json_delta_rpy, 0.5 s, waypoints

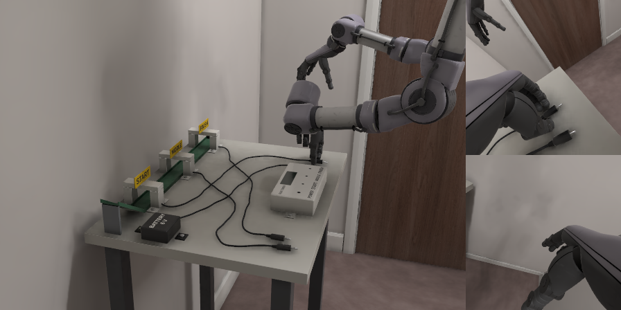R 584 -216 134, 0 0 -100, 100 0 0, 96, tips 15 -12 123, 26 105 124, 5 106 125, -16 106 122, -40 102 103. L 400 127 19, -5 -1 -100, -31 95 0, 23, tips 15 -28 124, 22 -66 126, 5 -66 125, -11 -40 66, -27 -37 59. Base. Camera -185 1342 556, 54 -76 -37, -81 -58 0

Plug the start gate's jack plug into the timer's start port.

{"right": {"position": {"x": -0.2, "y": 0.1, "z": -0.2}}, "left": {"position": {"x": -0.1, "y": 0.1, "z": -4.6}, "rotation": {"roll": 0.0, "pitch": -0.1, "yaw": -0.3}, "thumb": {"thumb_x": 0.0, "thumb_y": 0.3, "thumb_z": 0.1}, "index": {"index_x": -0.1, "index_y": -0.2, "index_z": 0.0}, "middle": {"middle_x": 0.0, "middle_y": -0.2, "middle_z": 0.2}, "ring": {"ring_x": 0.0, "ring_y": 0.1, "ring_z": 0.5}, "little": {"little_x": 0.0, "little_y": 0.0, "little_z": 0.1}}}
